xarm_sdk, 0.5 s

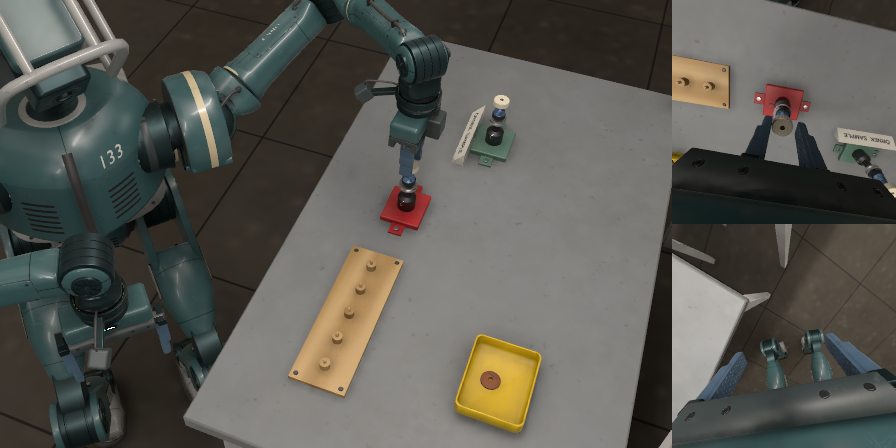R 417 -7 90, 0 0 -100, 0 -100 0, 110. L 247 518 120, -1 0 -100, -68 73 1, 33. Base. Camera 1065 40 1046, -60 25 -76, 38 92 0
right.set_servo_cartesian([416.8, -6.8, 90.2, 179.9, 0.0, 0.0])
right.set_gripper_position(850)
left.set_servo_cartesian([247.3, 517.9, 119.8, 179.4, -0.5, -137.0])
left.set_gripper_position(254)
base.move(0.0, 0.0, 0.0)

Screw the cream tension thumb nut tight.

right.set_servo_cartesian([416.7, -6.9, 90.6, 180.0, 0.0, 0.0])
left.set_servo_cartesian([247.9, 517.0, 117.9, 179.5, 0.3, -75.6])
